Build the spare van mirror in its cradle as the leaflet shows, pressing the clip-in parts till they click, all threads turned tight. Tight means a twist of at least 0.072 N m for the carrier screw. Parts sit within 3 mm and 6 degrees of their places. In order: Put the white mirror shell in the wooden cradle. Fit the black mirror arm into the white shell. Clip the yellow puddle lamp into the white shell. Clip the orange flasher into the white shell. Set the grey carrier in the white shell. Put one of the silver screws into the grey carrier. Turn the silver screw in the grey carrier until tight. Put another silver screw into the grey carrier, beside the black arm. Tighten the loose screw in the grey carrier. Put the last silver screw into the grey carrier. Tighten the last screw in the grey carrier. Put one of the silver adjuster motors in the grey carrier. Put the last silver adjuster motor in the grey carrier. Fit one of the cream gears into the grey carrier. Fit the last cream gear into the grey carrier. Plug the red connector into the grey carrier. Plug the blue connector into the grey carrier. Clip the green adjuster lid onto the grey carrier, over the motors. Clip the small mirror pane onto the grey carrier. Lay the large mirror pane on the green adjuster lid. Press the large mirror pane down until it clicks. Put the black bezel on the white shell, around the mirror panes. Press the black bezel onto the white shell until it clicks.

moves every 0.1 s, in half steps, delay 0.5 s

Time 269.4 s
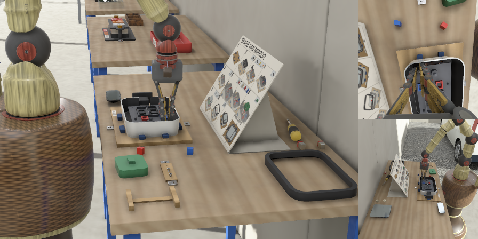C519 R494648675500600500400500491008e432494664

R497498503
R497500500
hold
hold
R496498499
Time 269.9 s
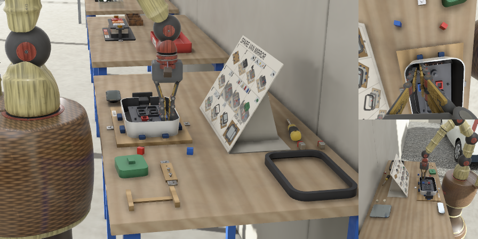C519 R494648675500600500400500490008e432494665

R496496499
R497498497
R497500497
hold
hold
hold
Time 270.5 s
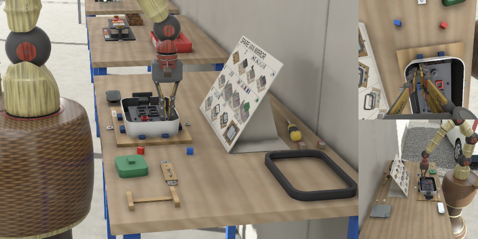C519 R493648675500600500400500491008e432494665

R500500500
R500502500
R500504500
R498502499500508500500
R497500500500546500500
R494500500500588500500
R494500500500614500500
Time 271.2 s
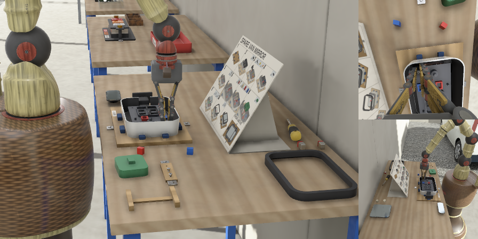C519 R493648675500600500400500491008e433494665

R495500503500620500500
R495500503500620500500
R496500502500620500500
R497500503500620500500
R497500503500618500500
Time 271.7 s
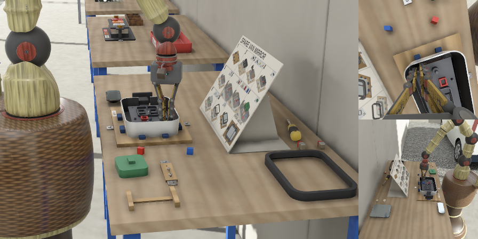C519 R493649675500600500408500540008e433495665

R499500504500618500500
R500500503500620500500
R500500503500620500500
R502500501500620500500
R503500500500620500500
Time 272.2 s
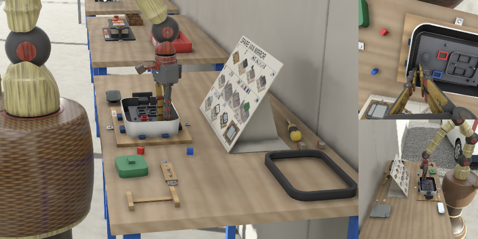C519 R492649676500600500479500598008e433495665

R503500500501620498500
R503500500501620498500
R504500498500618500500
R503500497500618500500
R503500497500612500505
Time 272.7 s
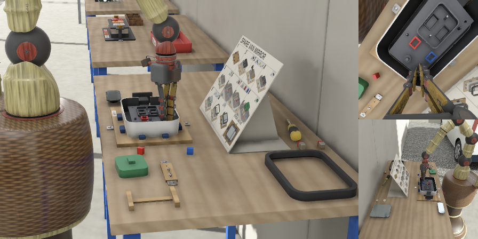C519 R493649677500600500574501567008e433495666

R501500496500574500500
hold
hold
R498500499498500499500
hold
